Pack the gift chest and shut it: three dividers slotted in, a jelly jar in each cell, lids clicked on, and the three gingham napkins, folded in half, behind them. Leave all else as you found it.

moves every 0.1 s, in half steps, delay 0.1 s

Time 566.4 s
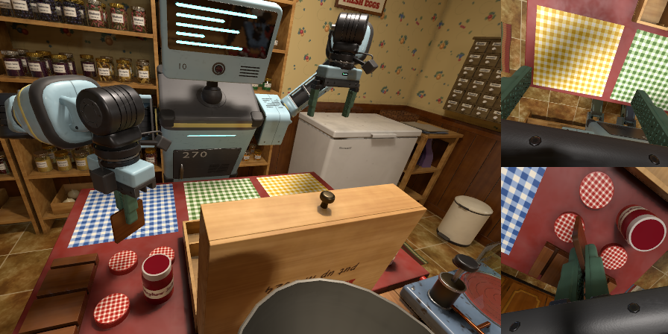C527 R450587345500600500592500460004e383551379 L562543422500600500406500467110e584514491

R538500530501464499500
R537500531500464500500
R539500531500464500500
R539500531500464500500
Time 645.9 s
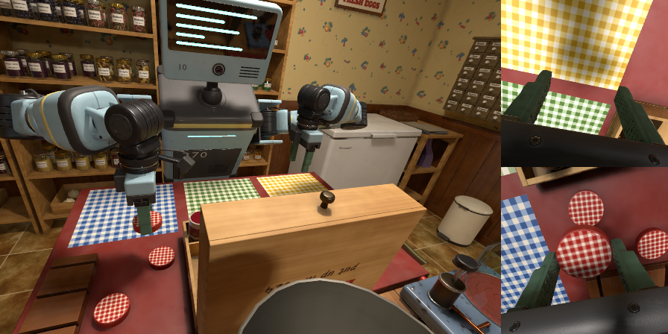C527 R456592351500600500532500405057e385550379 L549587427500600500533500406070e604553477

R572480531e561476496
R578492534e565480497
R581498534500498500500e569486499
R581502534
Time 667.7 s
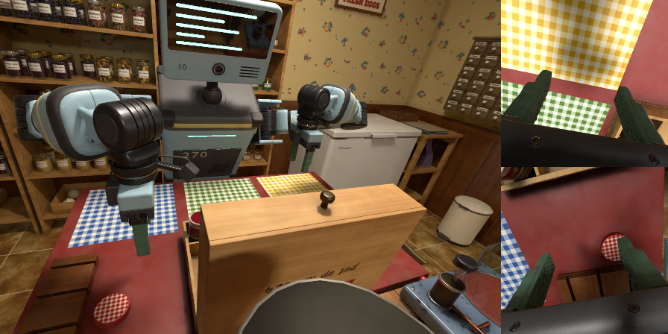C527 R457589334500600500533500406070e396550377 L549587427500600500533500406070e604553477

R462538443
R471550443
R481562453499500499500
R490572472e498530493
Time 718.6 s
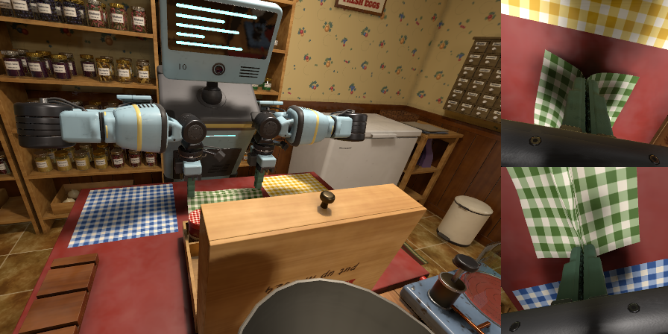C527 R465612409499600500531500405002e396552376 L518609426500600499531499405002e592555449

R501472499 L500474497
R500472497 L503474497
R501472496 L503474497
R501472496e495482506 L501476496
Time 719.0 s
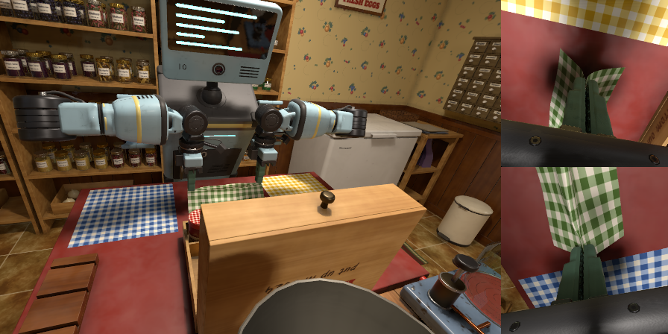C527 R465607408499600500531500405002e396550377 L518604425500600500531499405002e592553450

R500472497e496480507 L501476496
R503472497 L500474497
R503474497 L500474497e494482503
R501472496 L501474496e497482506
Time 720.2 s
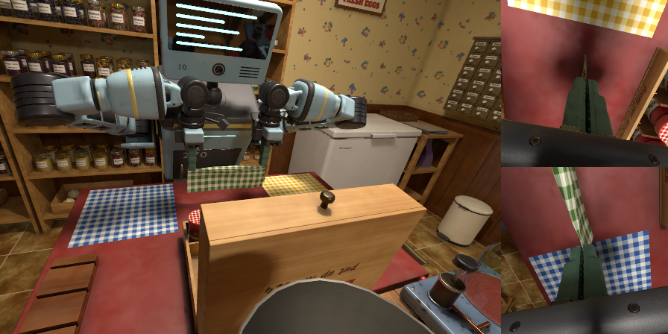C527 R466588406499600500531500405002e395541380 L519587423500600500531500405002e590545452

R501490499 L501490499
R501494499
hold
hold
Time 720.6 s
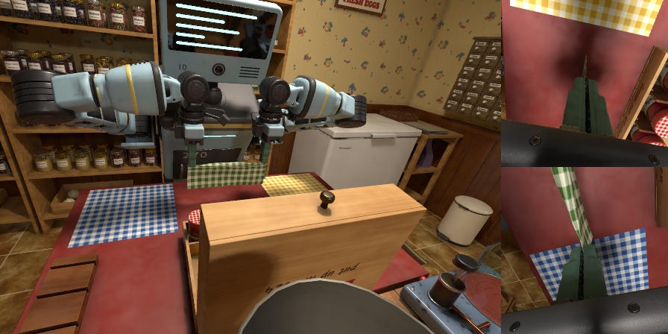C527 R466585405499600500531500405002e395540380 L519584422500600500531500405002e590544452

hold
hold
hold
hold
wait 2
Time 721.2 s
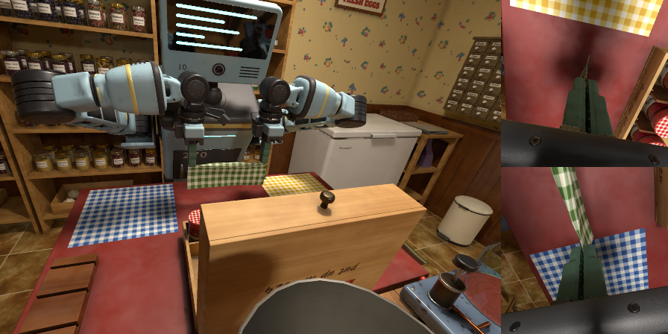C527 R466585405499600500531500405002e395540380 L519584422500600500531500405002e590544452

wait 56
R501492496499498499500 L501492496
R502484489497498497500 L504484490496500499500
R505474483494500497500e496484507 L504474484493500499500
R508466477491500498500e498476511 L506464479491500498500
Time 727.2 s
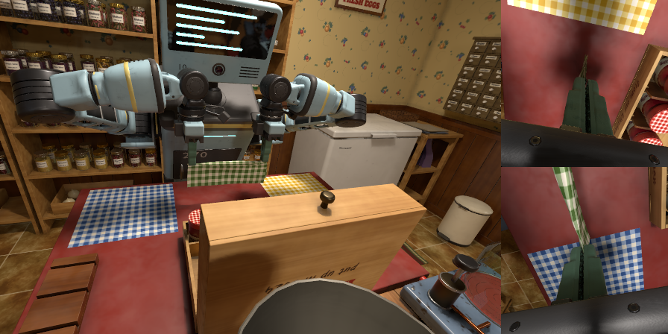C527 R467583404500600498532498405002e395540381 L520582421501600498531498405002e590543452

R510460471490498496500 L510458474490498496500
R511456467488498495500 L512456470488498495500
R511458464488498495500 L513460466488498495500e490478505
R513464460488498495500 L514466461488498495500e492482503
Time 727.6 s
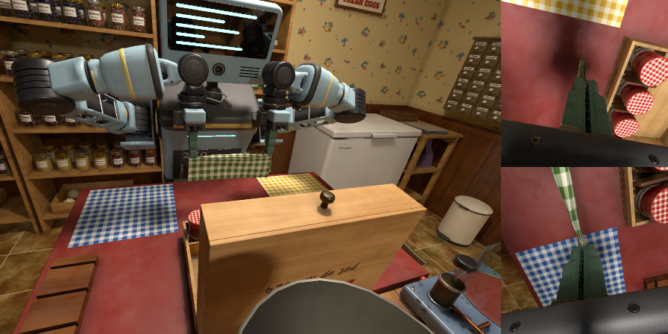C527 R469573396504599490533489406002e395535383 L522572414504599489532488406002e587538453

R515472454490500496500 L515476454490500496500e493492496
R518480448490500496500 L518484448490500496500e495498493
R521488445490500496500 L521490445490500496500e495500493
R521490445490500496500 L519492444490500496500
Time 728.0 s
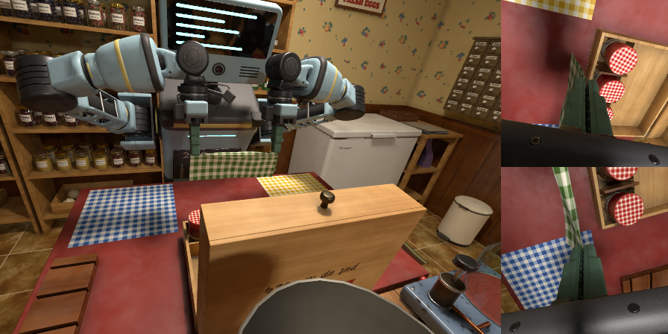C527 R473568385507598482532481407002e396534383 L526568403507598481532480407002e586537451

R519492447489500498500 L518492446491500498500
R519492444490500496500 L518494446491500498500
R519496444490500496500 L521496445490500496500
R519500444491500498500 L521500445490500496500
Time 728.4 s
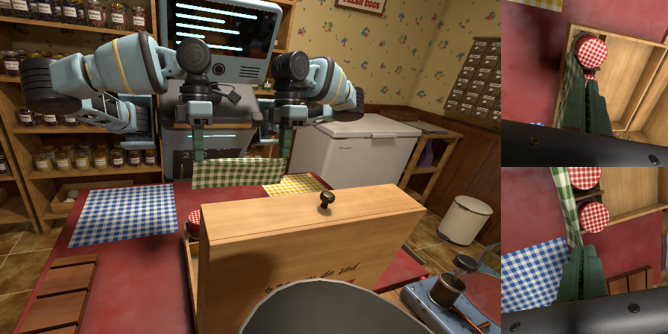C527 R477567373509596475532474409002e399535382 L530566391509596475531473409002e584538449

R521500445491500498500 L518502446491500498500
R521502445490500496500 L518502446491500498500
R521502445490500496500e513502498 L519502444491500498500
R520502443493500496500e515502498 L519502444491500498500
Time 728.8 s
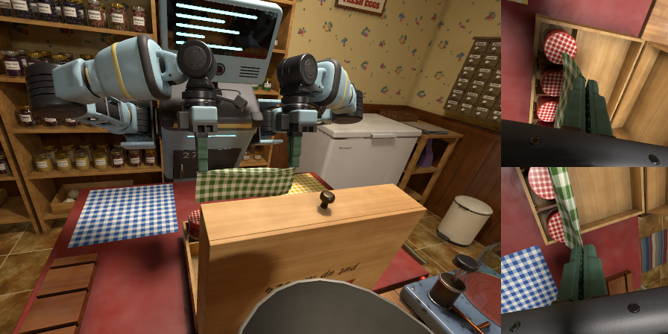C527 R481567362511595470531468411002e402536381 L534566380511595470531468410002e583539446

R522502444493500496500 L519502444491500498500
R521502445490500496500 L519502447490500496500
R519502444490500496500 L519504447490500496500e490502488
R518504446491500498500 L519506447491500498500e490504488
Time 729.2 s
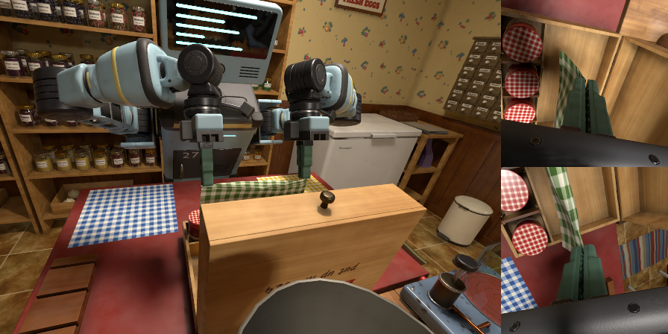C527 R486567349513592464531462413002e405537381 L538567368513592464530462413001e581541443

R519510447494500497500 L519510447493500499500e488504486
R519514447494500497500 L519514447493500499500e489510485
R521518448494500497500 L516518450
R518520451 L516520450496500499500
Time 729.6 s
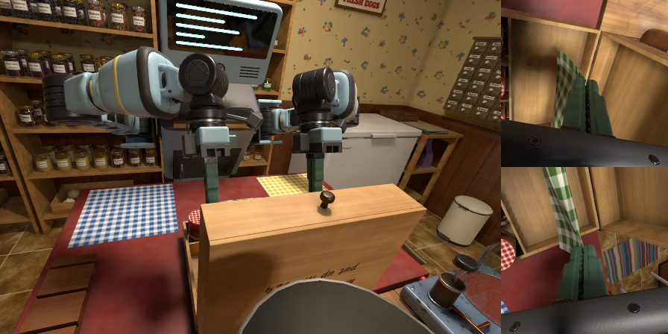C527 R490570337514591460530458415002e410540380 L542570356514590460529457414001e578542439

R517524453496500499500 L517524453
R515526454 L517528455
R514534461 L513532463497500500500
R512540470499500499500 L510538471
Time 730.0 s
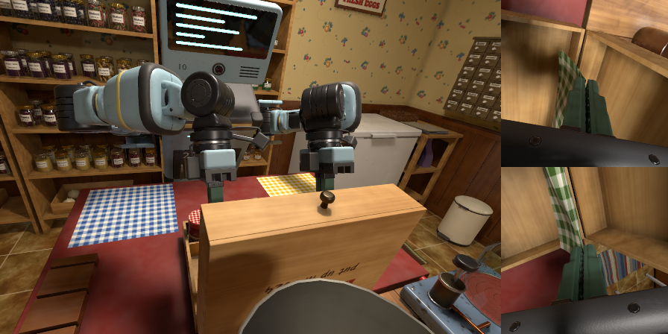C527 R493576327515590458530456415002e416544378 L546575346514590459529456415001e574546435

R508542480 L508542480499500499500
R505538486 L504542487
R502530491 L502530491
R503522494 L501522496
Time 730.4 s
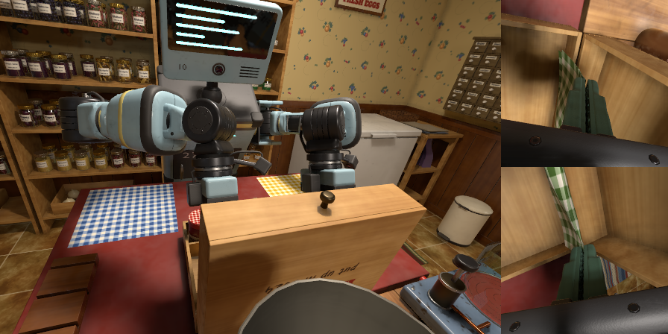C527 R495584323515589458530455416002e418548377 L547584342515590458529455415001e574551433

R501512499 L500510497
hold
hold
hold
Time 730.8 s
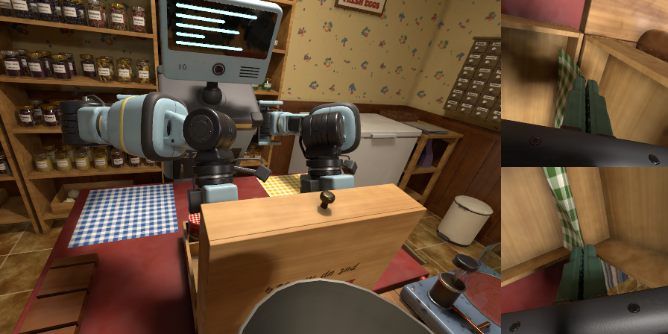C527 R495587323515589458530455416002e418550376 L547586341515589458529455415001e574552432

hold
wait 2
R500504500 L501504501
R499508499 L501508501
R499514499 L500514500
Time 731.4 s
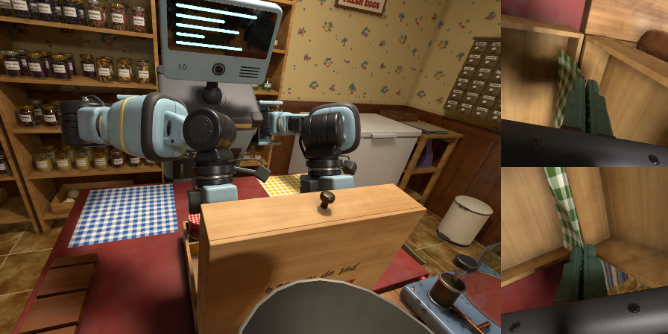C527 R495587323515589458530455416002e418550376 L547587341515589458529455415001e574552432

R500518500 L500520500499498499500
R500522500497500500500 L501524501
R500524500 L501524501
R497524503501500501500 L500522503501500501500
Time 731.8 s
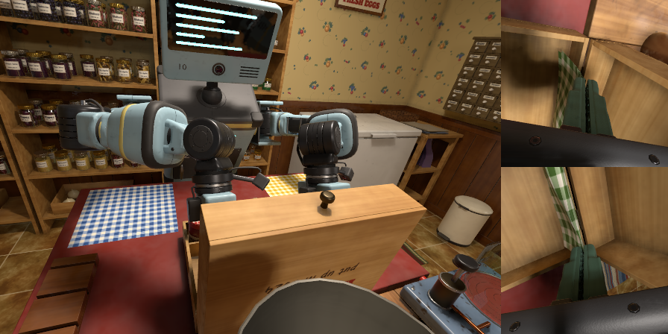C527 R495591323515589457530454416002e417552376 L547591342515589457529455416001e575554432

R496522504504500501500 L497522506503500503500
R496522507506502503500 L496522510506500503500
R496520513509500502500 L496520513509500502500
R495518514509500502500 L495518514509500502500
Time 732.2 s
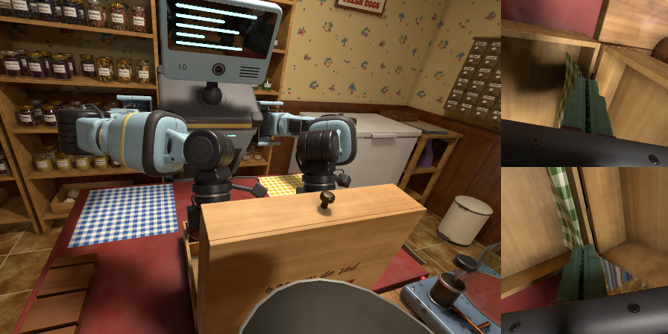C527 R494596324514591460530458414002e416554375 L547596343514591460530458414001e576556433

R494518516509500502500 L494518516509500502500
R494518516510500504500 L494520516510500504500
R495518514510500504500 L494518516510500504500
R496516516509500502500 L495516514510500504500
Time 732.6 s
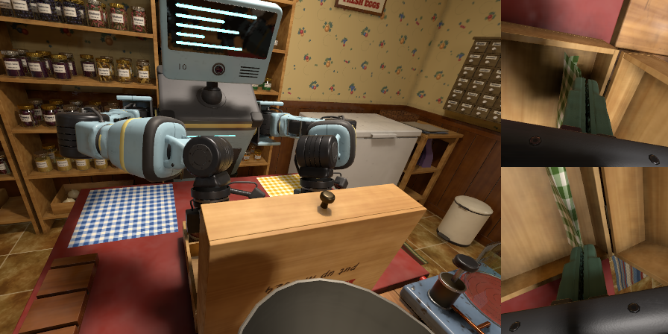C527 R493601328511594468531466411002e416556375 L546601347512594468531466411001e577558432

R496514516509500502500 L495514514509500502500
R495514514510500504500 L494514516509500502500
R494516516510500504500 L495514517510500504500
R494516516510500504500 L496514516510500504500
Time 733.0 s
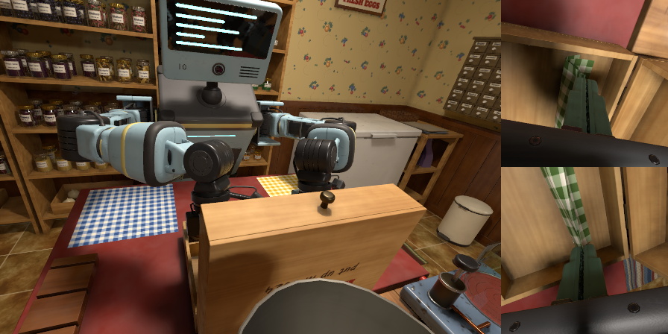C527 R492604331509596474532473409002e416558374 L544604351509596474532473409001e577560432

R495514514509500502500 L495514514509500502500
R496512513507500501500 L495512512506500503500
R497506506504500501500
L500502500501500501500
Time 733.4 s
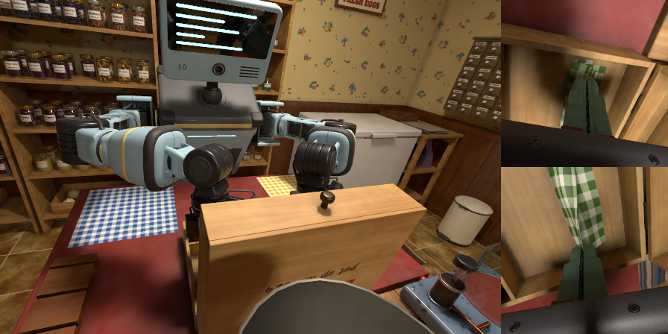C527 R491607334508597479532478408002e416559374 L543606353508597479532477408001e577560432

L500500500
hold
L500500500
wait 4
L500500497
L501502493499500499500
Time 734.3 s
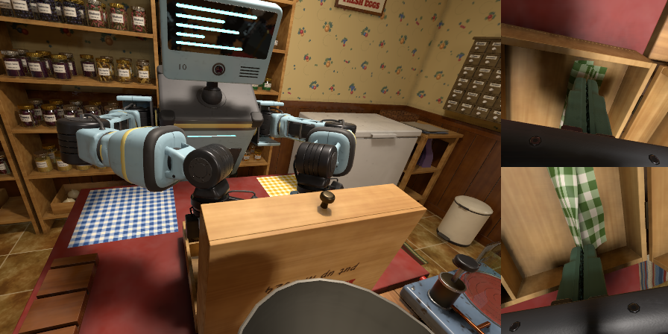C527 R491607334508598479532478408002e416559374 L544606353507598479532478408001e577561432

L501502490496500499500
L501502490496500499500
L502502489496500499500
L502504489496500499500
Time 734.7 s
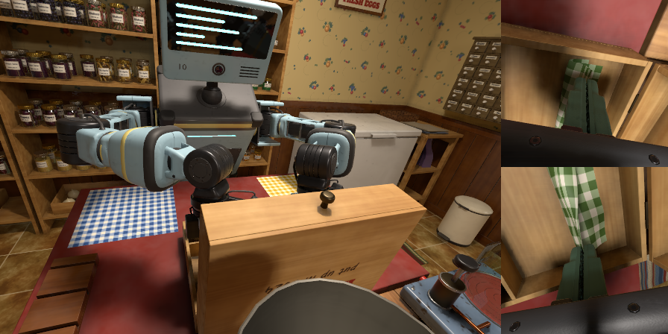C527 R491607334508598479532478408002e416559374 L544607351508597477532476409001e577561432

L502504489496500499500
L502504489494500497500
L502504489
L502504489496500499500
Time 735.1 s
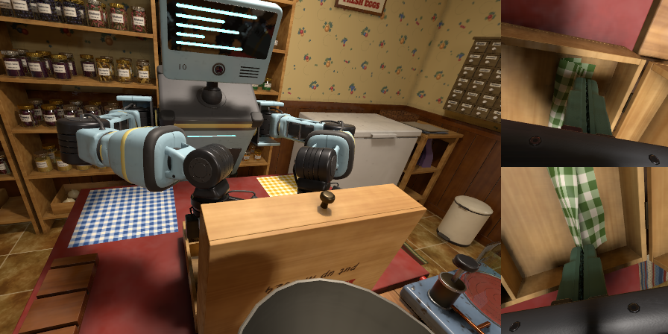C527 R491607334508598479532478408002e416559374 L544607348509596473532472409001e576562431

L502504489496500499500
L502506491496500499500
L502508491496500499500
L502508491
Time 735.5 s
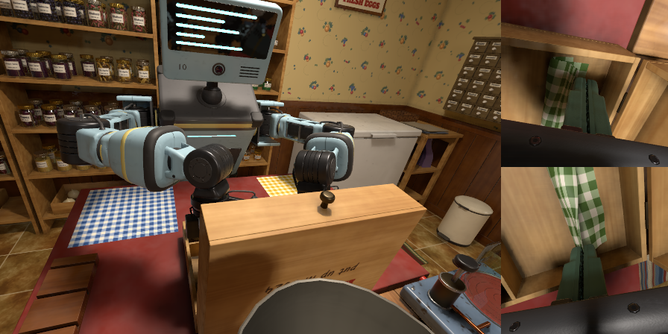C527 R491607334508598479532478408002e416559374 L545609346510595470531468410001e576563431

L501508493497500497500
L501510493
L503510494497500500500
L501510496497500500500
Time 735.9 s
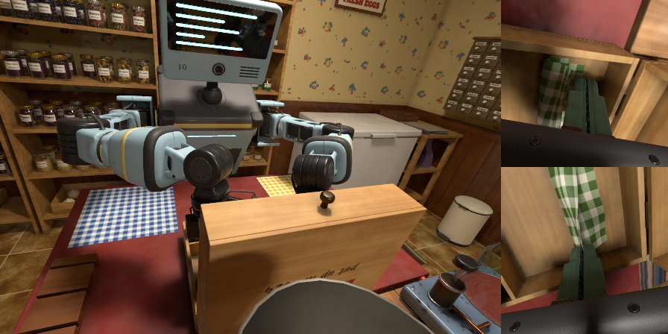C527 R491607334508598479532478408002e416559374 L545611344511594468531466411001e575564430

L501508496
L500510494499500499500
L500510497
L500512500
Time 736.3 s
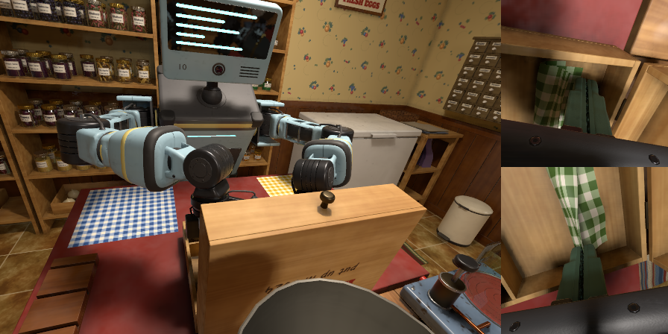C527 R491607334508598479532478408002e416559374 L545613343512594467531465412001e575564430

L501512499497500500500
L501512499
L500510500500500500500
L500506500
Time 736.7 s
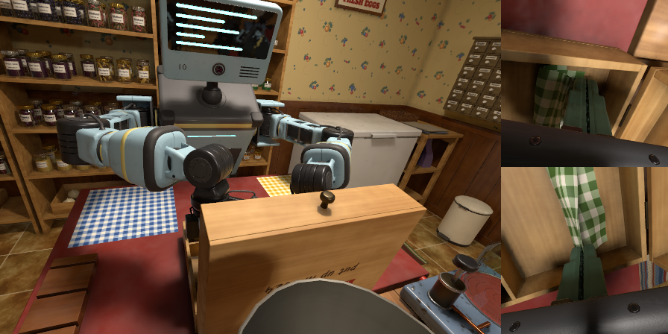C527 R491607334508598479532478408002e416559374 L545615343512593466531464412001e576566430

hold
hold
hold
R500502503501500501500 L500500503501500501500
R499504504 L497500506504500501500
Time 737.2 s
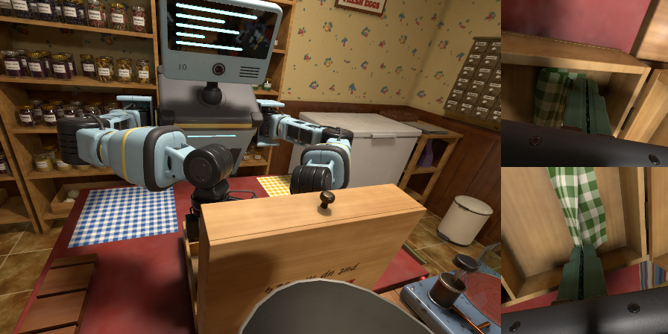C527 R491607334507598480532478408002e416559374 L545616343512594467531465412001e576566430

R497506506504500501500 L496500510506500503500
R497506506504500501500 L495500512506500503500
R499508507504500501500 L496502513509500502500
R498508509506500503500 L496502513509500502500
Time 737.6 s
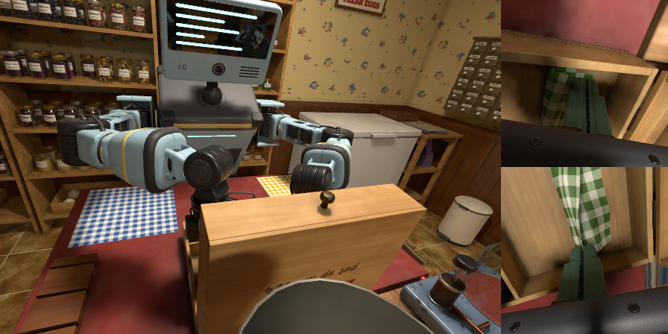C527 R490608335506598482532481407002e416559374 L545616345510595471531469410001e576566430

R498508509506500503500 L495500512507500504500
R499506507506500503500 L495500512509500502500
R499506507506500503500 L496502513509500502500
R496506507506500500500 L496500513506502503500
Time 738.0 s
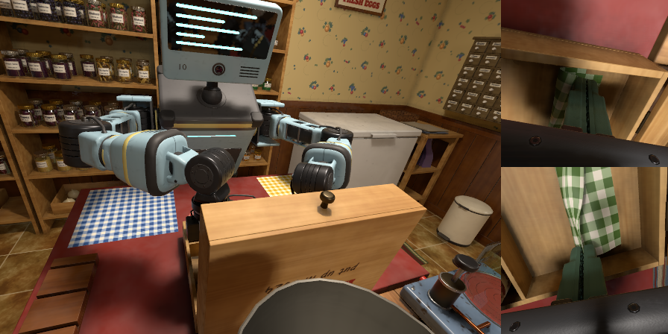C527 R490609337504599486533485407002e417560374 L544616348508597477532475409000e575566430

R496506507506500500500 L496500513509502502500
R497506506506500503500 L495500512509500502500
R499506507506500503500 L495500512509500502500
R499506507506500503500 L496502513509500502500
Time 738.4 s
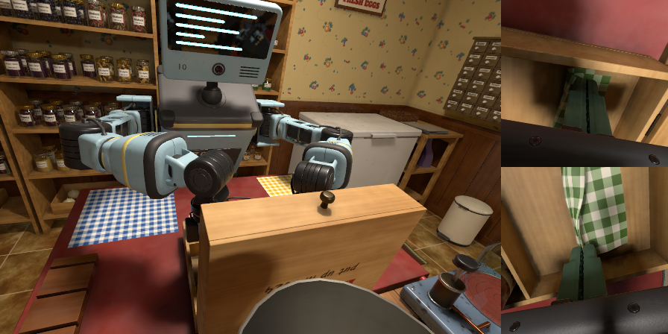C527 R489611338503600491533490406002e417561374 L543616351506598483532482407001e575566429

R499504507506500503500 L495502512509500502500
R497504506506500503500 L493500513509500502500
R497506506504500501500 L495500514507500504500
R498506509504500501500 L496500513507500504500
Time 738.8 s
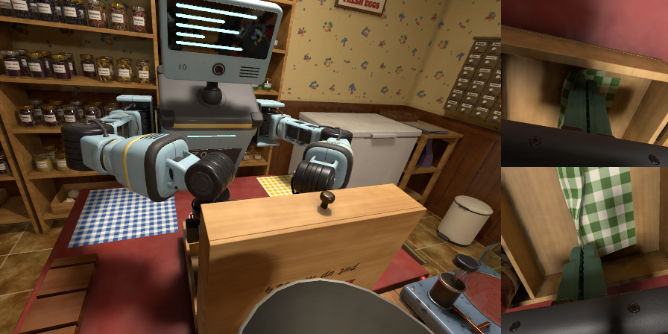C527 R489612340502600494533494406002e418562374 L542616354504599489532488406000e574566429

R498506509506500503500 L496500513510500504500
R497506506506500503500 L495500512510500504500
R497506506507500501500 L496502513509500502500
R499504507507500501500 L496502513507500501500
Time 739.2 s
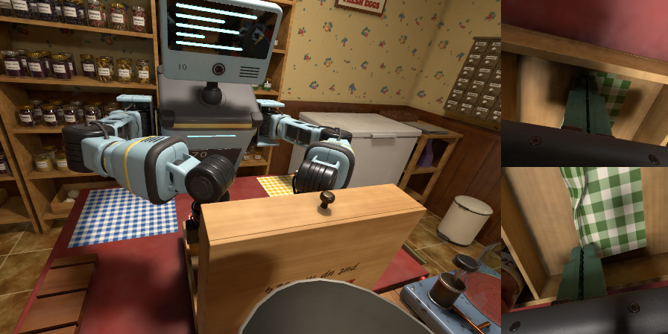C527 R488613341500600498533498406002e419563374 L541616356501600495533495406001e574566429

R499504507506500503500 L496500513509500502500
R497504506 L496500513509500502500
R499504504504500501500 L495500512507500504500
R499504504506500503500 L495500512507500504500
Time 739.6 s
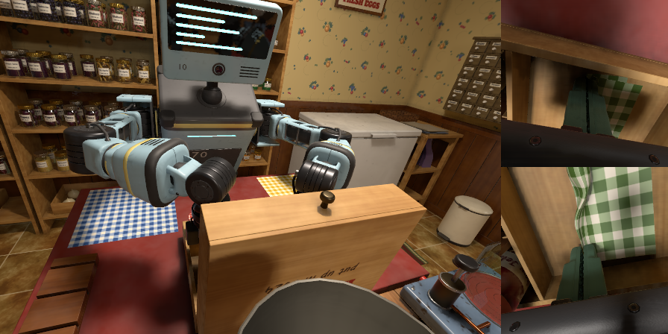C527 R488614343499600503533503406002e419564374 L540617360499600502532502405001e574567428

R497504506506500503500 L496500513507500501500
R497504506504500501500 L496500513507500501500
R497504506504500501500 L495500512509500502500
R497504506504500501500 L496500510
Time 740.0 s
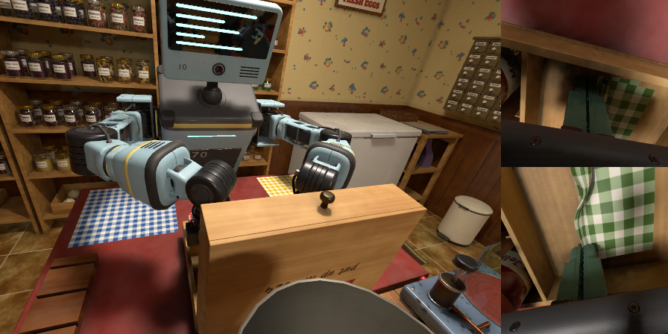C527 R488615344498600506533506406002e420564374 L539616362498600507532507406001e573567428

L499500507504500501500
R499502501 L499500504
hold
L500500500
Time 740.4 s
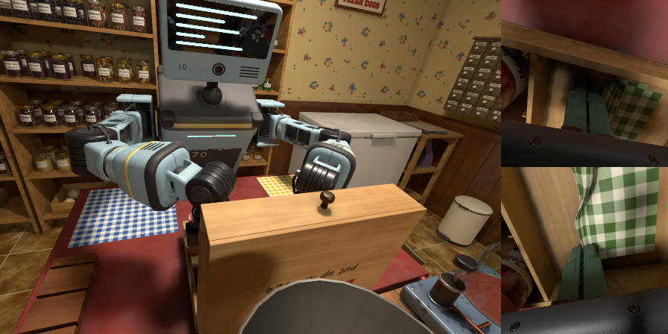C527 R487616345497600508533508406002e420565374 L538617363497599510532510406001e573567428

R500500500501500501500
hold
hold
hold
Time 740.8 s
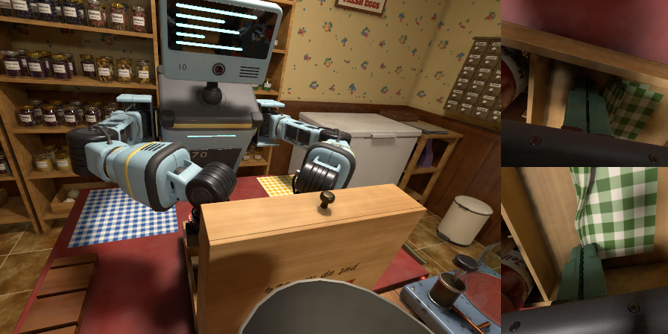C527 R487616345497600508533509406002e420565374 L538617363497599510532510406001e573567428

hold
hold
R500500500500500500518 L500500500500500500520
hold
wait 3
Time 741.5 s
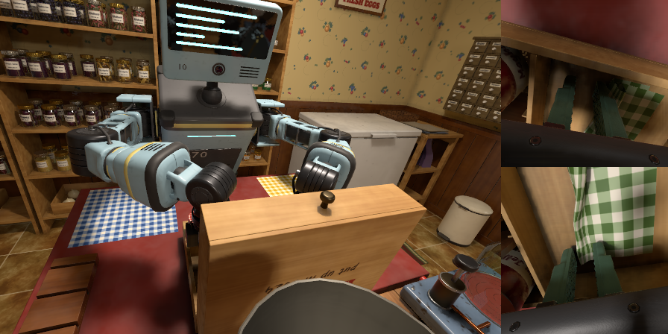C527 R487616345497600508533509406020e420565374 L538617363497599510532510406020e573567428

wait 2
R501498499 L500496500
R501494499 L500492500499500501500
R501490501499500499500 L500488497497500500500
R500488500 L501486496496498499500
R500486497499500499500 L503484494496498499500
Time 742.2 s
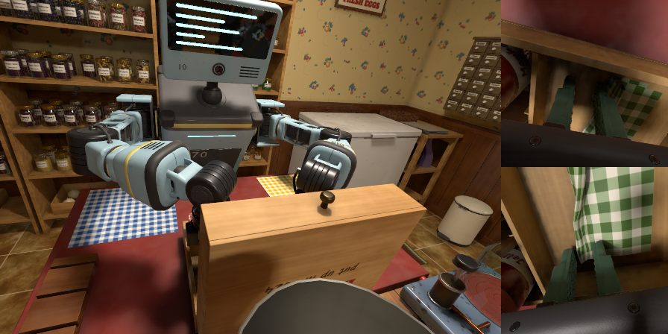C527 R487615344497600508533508406020e420564374 L539615363497600509532509406020e573566428

R501486496499500499500 L504486490496500499500
R504490493496500499500 L506490484496500499500
R505494491496500499500 L508492480494500497500
R505496488496500499500 L506494479
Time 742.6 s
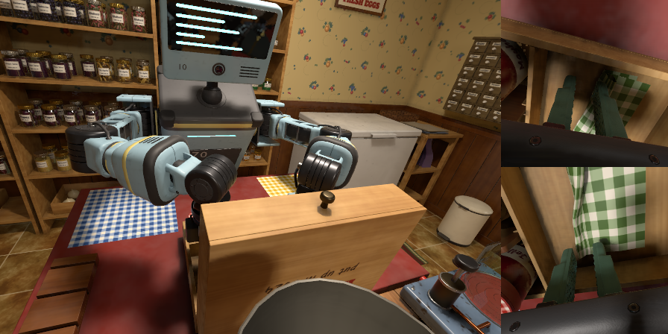C527 R488612343498600506533506406020e420563374 L539612361497600505533506406020e573565428

R508496486494500497500 L506496479496500499500
R508498486494500497500 L506498481494500497500
R505498488496500499500 L506498484
R502498491496500499500 L504498487497500500500
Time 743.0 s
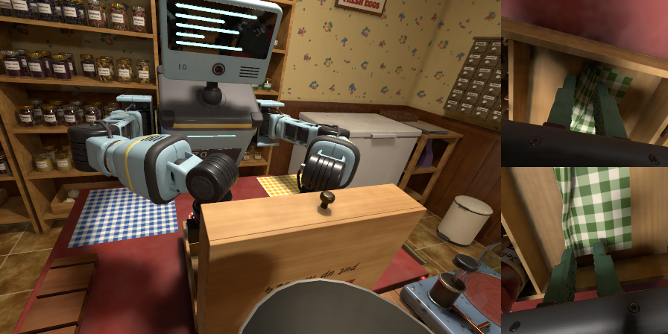C527 R489611340500600502533502406020e422562374 L541611356499600501533502406020e570564427

R501498493 L502498491497500500500
hold
L501500499
hold
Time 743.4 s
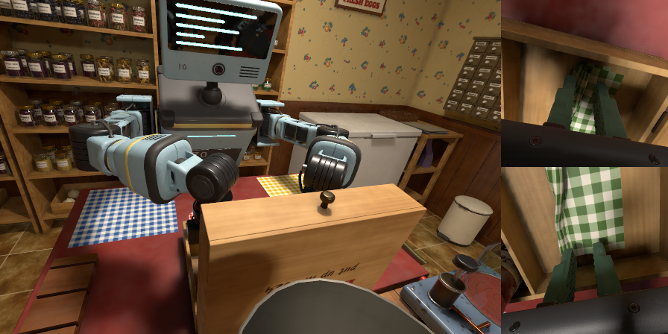C527 R490611339500600500533500406020e422562375 L542611354499600500533500406020e570564426

hold
R500504503 L500504500
R497508506 L500508500
R493512510 L500512497
R492514514 L500516497500500497500
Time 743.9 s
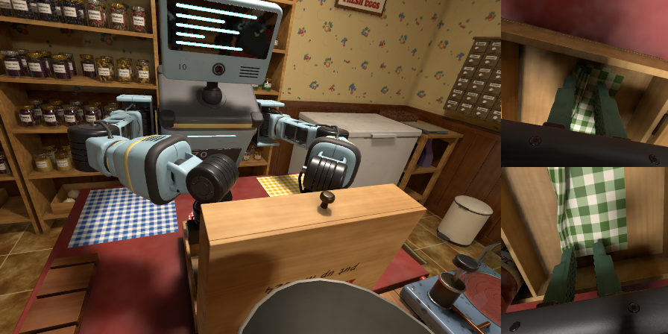C527 R489612340500600500533500406020e421562374 L542612354499600500533500406020e570564426

R493518513 L500518497
R496520507499500501500 L500516500
R499516504 L500514500
R501510501 L500510500
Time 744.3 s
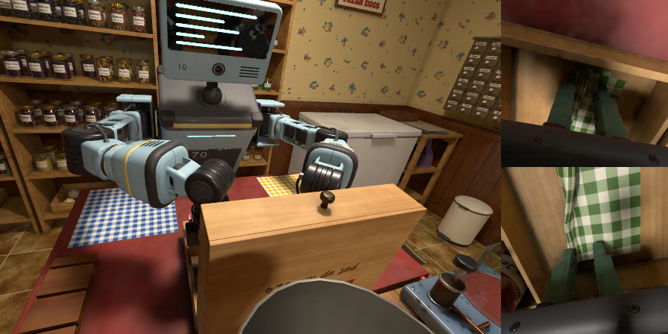C527 R488616342500600500533500406020e418564374 L542615354501600500533500406020e569566426

R500506500
L500502500
hold
hold
hold
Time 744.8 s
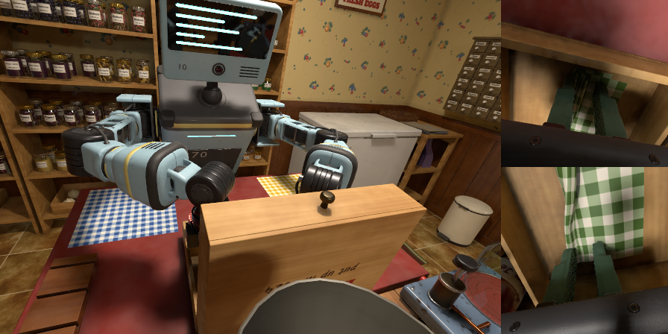C527 R488617343500600500533500406020e418565374 L542616354501600500533500406020e570567426

R500504500 L500502500
R500506500 L500504500
R500506500 L500506500
R500506500 L500508500
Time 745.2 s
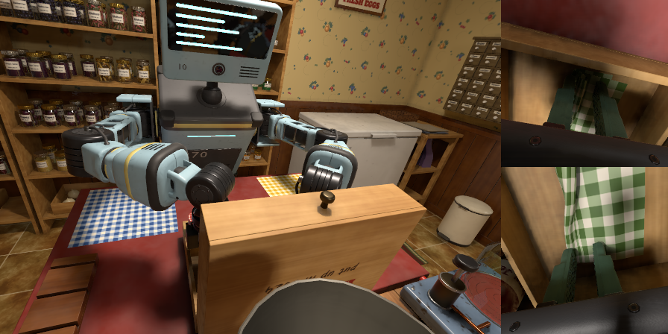C527 R488617343500600500533500406020e418565374 L542617354501600500533500406020e570567426

R500508500 L500508500
R499508499 L500508500
hold
hold
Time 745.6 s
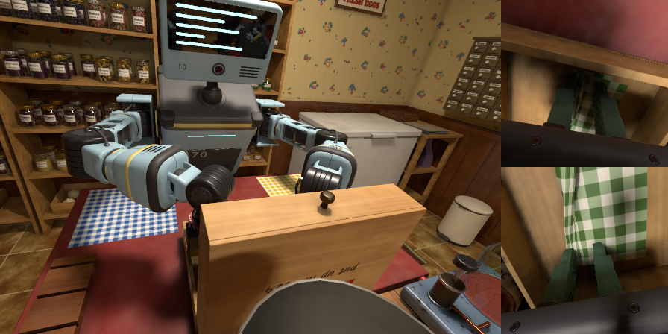C527 R488618343500600500533500406020e418566373 L542618354500600500533500406020e570567426

hold
R500506497500500500530 L501508501500500500538
L500508503
R501508496
R501508496 L497508503
